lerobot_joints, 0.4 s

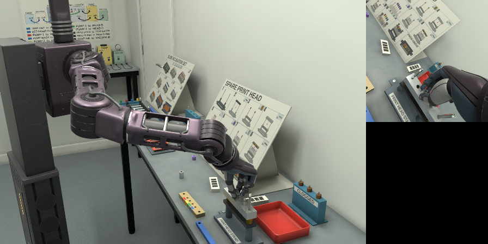R joints 105 117 -112 78 114 -53 -51, 246 -612 105, 1 0 -100, 100 5 1, 5, tips 13 31 105, 20 48 105, 5 49 105, -8 36 47, -18 35 42. Torso joints 719. Base. Camera -289 -1178 559, 53 79 -33, 82 -56 -3
{"j1.pos": 105.3, "j2.pos": 117.1, "j3.pos": -112.0, "j4.pos": 78.4, "j5.pos": 113.6, "j6.pos": -53.4, "j7.pos": -51.5, "grip.pos": 6, "thumb_x.pos": 12.8, "thumb_y.pos": 30.6, "thumb_z.pos": 104.6, "index_x.pos": 20.0, "index_y.pos": 47.9, "index_z.pos": 105.1, "middle_x.pos": 5.0, "middle_y.pos": 48.8, "middle_z.pos": 105.1, "ring_x.pos": -8.4, "ring_y.pos": 35.8, "ring_z.pos": 47.1, "little_x.pos": -18.2, "little_y.pos": 35.3, "little_z.pos": 42.4, "t1.pos": 719.5, "forward.pos": 0.0, "left.pos": 0.0, "turn_left.pos": 0.0}

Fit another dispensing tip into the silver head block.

{"j1.pos": 105.4, "j2.pos": 117.0, "j3.pos": -112.3, "j4.pos": 78.2, "j5.pos": 113.7, "j6.pos": -53.4, "j7.pos": -51.7, "grip.pos": 6, "thumb_x.pos": 12.7, "thumb_y.pos": 29.6, "thumb_z.pos": 104.6, "index_x.pos": 20.0, "index_y.pos": 49.0, "index_z.pos": 105.1, "middle_x.pos": 5.0, "middle_y.pos": 49.8, "middle_z.pos": 105.1, "ring_x.pos": -8.8, "ring_y.pos": 35.2, "ring_z.pos": 47.7, "little_x.pos": -17.9, "little_y.pos": 35.3, "little_z.pos": 42.3, "t1.pos": 719.4, "forward.pos": -0.2, "left.pos": -0.1, "turn_left.pos": 0.0}
